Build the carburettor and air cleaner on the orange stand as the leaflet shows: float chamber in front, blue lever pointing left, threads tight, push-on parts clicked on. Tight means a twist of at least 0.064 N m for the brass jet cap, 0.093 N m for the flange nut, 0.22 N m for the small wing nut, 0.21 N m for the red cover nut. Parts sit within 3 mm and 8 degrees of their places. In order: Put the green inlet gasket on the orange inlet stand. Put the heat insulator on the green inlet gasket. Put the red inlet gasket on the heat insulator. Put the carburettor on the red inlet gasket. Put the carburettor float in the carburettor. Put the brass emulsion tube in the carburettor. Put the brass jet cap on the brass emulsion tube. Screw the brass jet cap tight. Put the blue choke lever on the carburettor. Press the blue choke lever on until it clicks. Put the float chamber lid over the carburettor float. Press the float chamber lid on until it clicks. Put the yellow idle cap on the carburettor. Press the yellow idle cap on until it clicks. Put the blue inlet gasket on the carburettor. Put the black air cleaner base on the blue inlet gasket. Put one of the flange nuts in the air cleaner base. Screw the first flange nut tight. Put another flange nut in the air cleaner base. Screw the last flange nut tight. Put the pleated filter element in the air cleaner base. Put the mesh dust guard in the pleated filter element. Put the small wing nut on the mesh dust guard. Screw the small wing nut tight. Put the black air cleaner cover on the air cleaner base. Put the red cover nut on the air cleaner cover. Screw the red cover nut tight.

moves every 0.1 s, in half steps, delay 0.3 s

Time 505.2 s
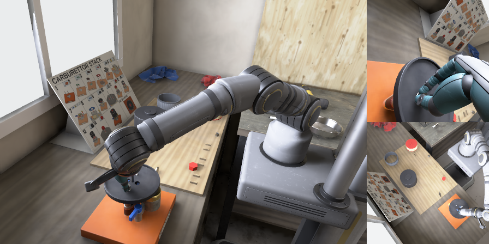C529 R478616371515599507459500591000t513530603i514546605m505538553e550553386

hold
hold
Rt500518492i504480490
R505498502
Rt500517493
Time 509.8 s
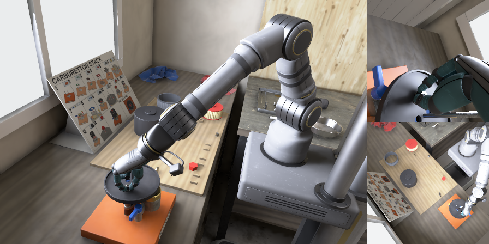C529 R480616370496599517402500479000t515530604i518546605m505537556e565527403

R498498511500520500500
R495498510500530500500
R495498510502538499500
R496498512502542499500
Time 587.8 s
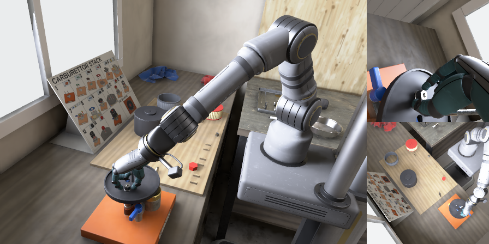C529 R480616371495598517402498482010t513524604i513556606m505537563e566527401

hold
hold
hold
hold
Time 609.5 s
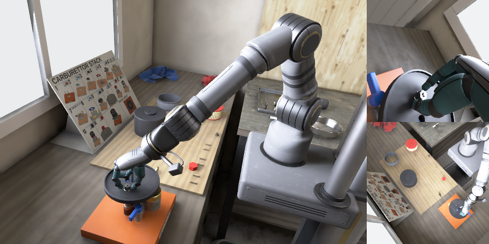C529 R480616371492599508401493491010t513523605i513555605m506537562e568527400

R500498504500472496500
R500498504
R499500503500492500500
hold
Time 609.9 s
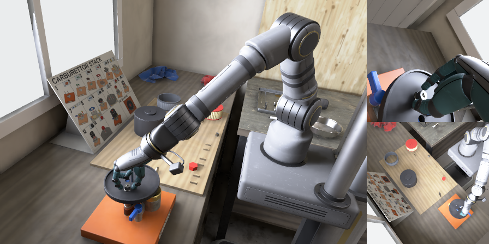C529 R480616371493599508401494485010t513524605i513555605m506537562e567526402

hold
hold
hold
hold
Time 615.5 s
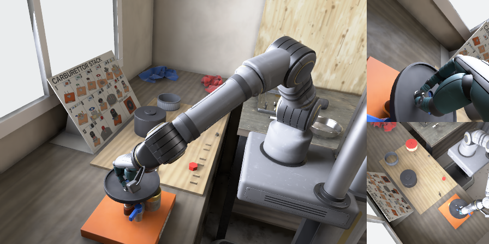C529 R480616371502599510422495563003t511528604i513549605m506538552e563537388

hold
hold
Rt500507498
hold
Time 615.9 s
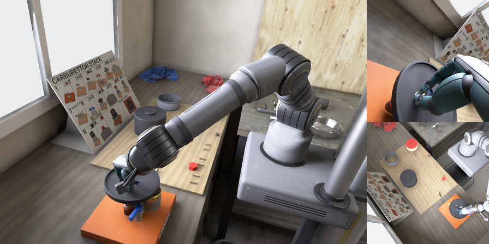C529 R479616371503599510435495575001t516530604i513549604m506538552e561541386

hold
R501498502
hold
Rt499507498
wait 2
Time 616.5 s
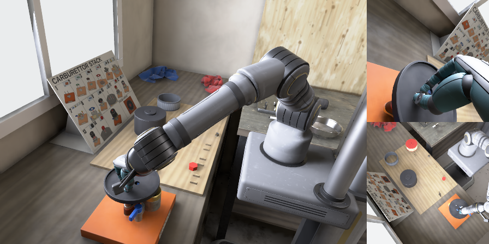C529 R479616371503599510437494577000t516531604i513549604m506538552e560542385

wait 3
Rt499505498i501494498
Rt499501500i500498500
Rt500499500i500501500
Rt500499500i500501500
Rt500498500i500502500
Rt500498500i500502500
Rt500498500
hold
hold
Rt499498500m500499503
Rt498497500i499501500m500499505
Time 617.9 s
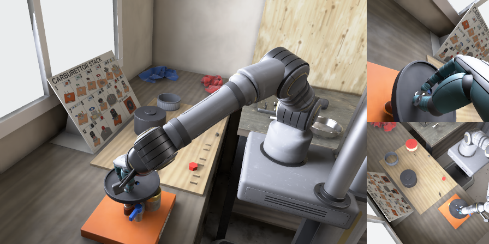C529 R479616371503599510437494577006t515527604i513552605m506538552e560542385

Ri500502500
hold
Ri500501500m499498504
Rt499499500
R499500503500498500500m500499503
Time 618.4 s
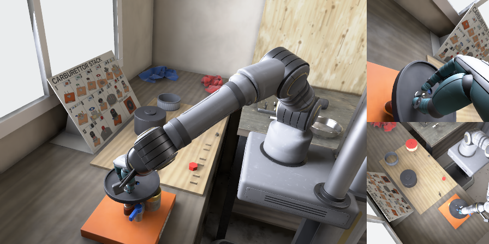C529 R479616371503599510437494577008t514525604i513553605m506537556e560542385

R501500504500486500500m500500502
R504500505499474498500i500501500
R504498505499464498500m500501502
R503498503500458500500
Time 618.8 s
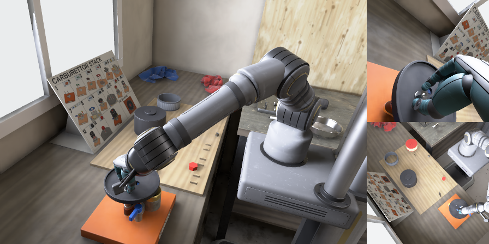C529 R479616371503599510437494577009t513524604i513554605m505535560e560542385

R501498502498456501500
R501498502498456501500
R501498502500456500500
R501500502500458500500
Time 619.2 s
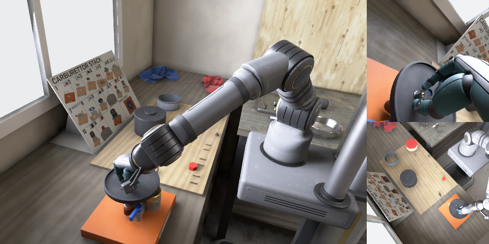C529 R480616371502599510426495567010t513524604i513555605m505536562e562538387

R501500502500470500500
hold
hold
hold
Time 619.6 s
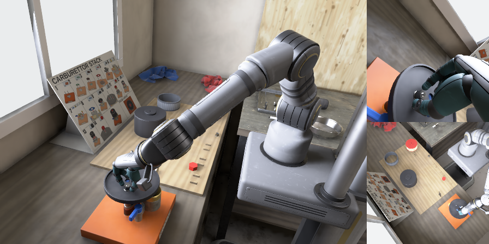C529 R480616371499599510412495547010t513524604i513556605m505536562e565534390

hold
R501498504500486500500
R501498504500476500500
R501498504500476500500
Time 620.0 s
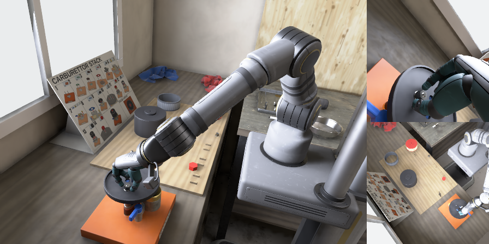C529 R480616371499599510409495541010t513524604i513556605m505536562e566533391

hold
hold
hold
hold
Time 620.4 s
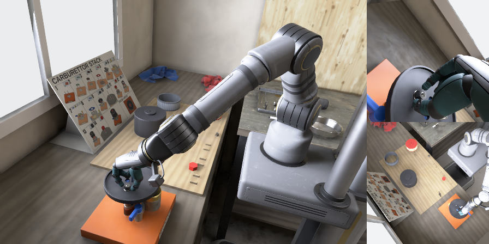C529 R480616371498599510405495531010t513524604i513556605m505536562e567531393

Rt500501500i500499500
Rt500504500i500497500
hold
Ri500497500
Rt500503500i500496500
hold
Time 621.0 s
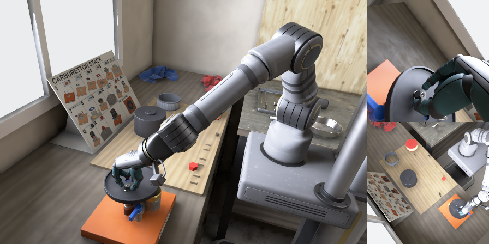C529 R480616371497599510405495530008t513525604i513555605m505536562e567531393

Rt500499500i500499500
Rt500503499i500497499m500500499
Rt500507498i501494498m500500497
hold
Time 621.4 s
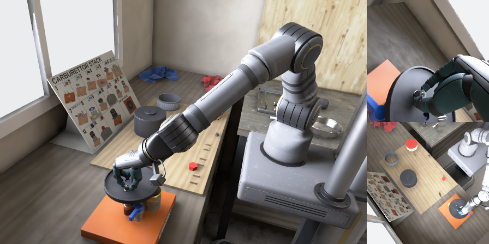C529 R480616371497599510405495530003t513528604i513550605m506536561e567531393

Rt500507498i501494498m500500497
Rm500500497
Ri501494498
Rm500500497
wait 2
R499500503500514500500t501510497i501491497m500500498
R499500503500526500500t501511497i501490497m500500498
R498500501500538500500
R498498501500544500500m500501498
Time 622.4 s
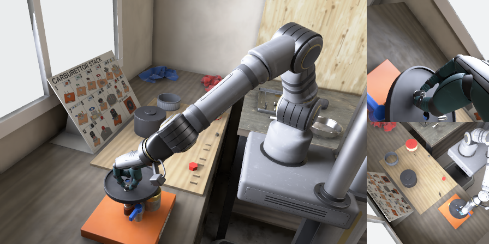C529 R480616371497599510405495530002t513528604i513550605m506537556e567531393

R499500503500546500500
R499500503500544500500
R501500502500532500500t504512496
hold
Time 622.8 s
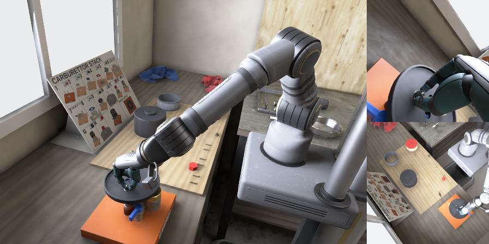C529 R480616371499599510411495545002t512529604i513549605m506537554e566533391

hold
hold
hold
R501500502500506500500t505512496i502490496
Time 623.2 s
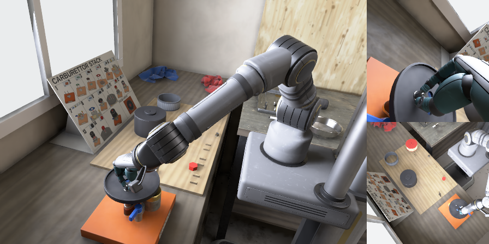C529 R480616371501599510421495561002t511529604i513549605m506538553e564537388

R501500502500514500500i502489496
R499500503500520500500t506513496
R499498503500522500500
hold
hold
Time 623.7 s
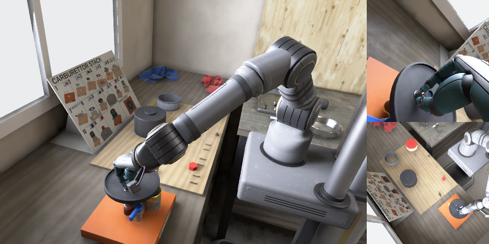C529 R480616371501599510423495564002t511529604i514549605m506538553e563538387

hold
R501500502
hold
Rt508513495
